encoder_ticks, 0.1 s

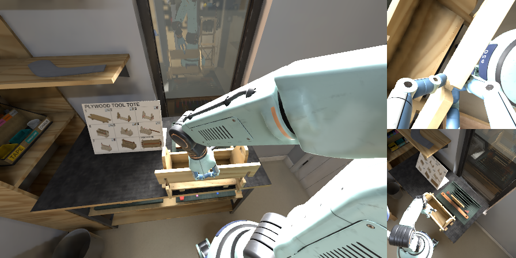R joints -22 -7 136 -17 57 -131, 248 44 209, -8 -25 -96, -96 28 0, 5, tips 0 -15 145, 5 7 142, -5 6 142. Torso joints 302. Base. Camera 45 180 696, 65 -25 -72, -37 -93 0
1798,1970,3592,1856,2693,553,5,0,-15,145,5,7,142,-5,6,142,302,0,0,2048

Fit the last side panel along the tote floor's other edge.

1801,1981,3597,1852,2677,557,20,0,11,128,-18,-10,121,19,-11,120,302,0,0,2048
